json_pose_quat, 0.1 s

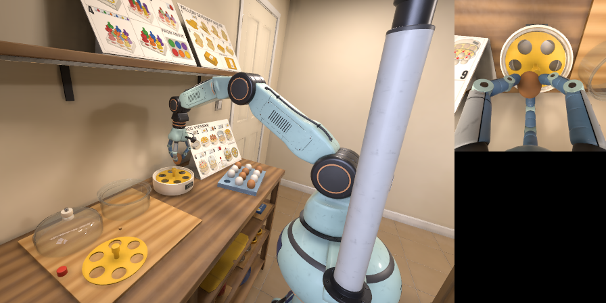R 661 -92 159, 7 0 -100, 52 85 4, 35, tips 0 -27 146, 21 12 146, -22 13 146. Base. Camera 21 619 540, 43 -83 -34, -87 -49 8
{"arm": {"position": [0.661, -0.092, 0.159], "rotation": [0.036, 0.271, 0.962, 0.009], "gripper": 0.035, "thumb": [0.000, -0.027, 0.146], "index": [0.021, 0.012, 0.146], "middle": [-0.022, 0.013, 0.146]}, "base": [0.000, 0.000, 0.000]}

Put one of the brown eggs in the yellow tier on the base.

{"arm": {"position": [0.698, -0.064, 0.142], "rotation": [0.038, 0.284, 0.958, 0.008], "gripper": 0.020, "thumb": [0.000, -0.017, 0.143], "index": [0.008, 0.005, 0.140], "middle": [-0.007, 0.005, 0.140]}}
